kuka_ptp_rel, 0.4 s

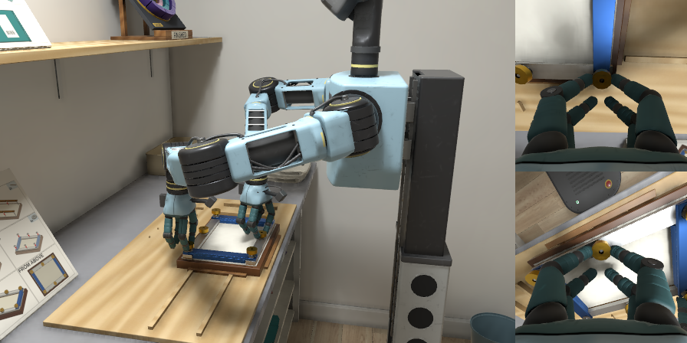R joints 88 19 -110 119 -102 73 -144, 308 -13 887, 0 0 -100, 41 91 0, 21, tips 18 -18 130, 19 19 131, -19 13 129, -19 -14 129. L joints 77 33 -93 95 -102 81 155, 470 109 892, 0 0 -100, -2 100 0, 21, tips 19 19 131, 19 -18 131, -19 -13 129, -19 13 129. Torso joints 735. Base. Camera 56 1143 1403, 20 -94 -29, -98 -21 0

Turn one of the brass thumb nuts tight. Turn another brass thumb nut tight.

R: PTP_REL {A1 -3.88, A2 2.61, A3 2.30, A4 3.36, A5 -3.85, A6 3.62, A7 48.39}
R: GRIP(4.5)
R: SET_thumb({thumb_x -0.1, thumb_y 5.5, thumb_z -1.7})
R: SET_index({index_x 0.0, index_y -5.3, index_z -2.2})
R: SET_middle({middle_x 0.0, middle_y -4.3, middle_z -1.0})
R: SET_ring({ring_x 0.0, ring_y 4.6, ring_z -1.3})
L: PTP_REL {A1 2.10, A2 -1.72, A3 -3.01, A4 0.70, A5 1.22, A6 -1.50, A7 -43.96}
L: GRIP(5.0)
L: SET_thumb({thumb_x 0.1, thumb_y 2.8, thumb_z 1.2})
L: SET_index({index_x 0.0, index_y -4.7, index_z 2.3})
L: SET_middle({middle_x 0.0, middle_y -5.1, middle_z 2.3})
L: SET_ring({ring_x 0.0, ring_y 5.1, ring_z 2.3})
